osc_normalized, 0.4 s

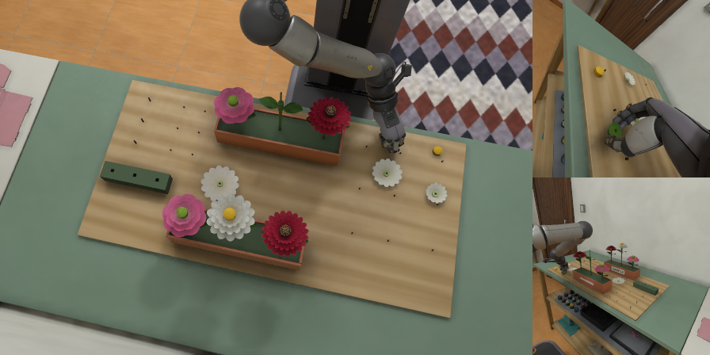R 381 111 806, 0 0 -100, 80 60 0, 19, tips 13 24 105, 20 56 105, 5 57 105, -8 34 53. Base. Camera 886 -65 1859, -31 -8 -95, -21 98 -1

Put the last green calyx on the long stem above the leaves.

[-0.001, -0.002, 0.152, 0.001, 0.001, 0.007, 0.89, -0.002, -0.007, 0.000, 0.000, 0.000, 0.000, 0.000, 0.000, 0.000, 0.000, 0.000, 0.000, 0.000, 0.000, 0.000]
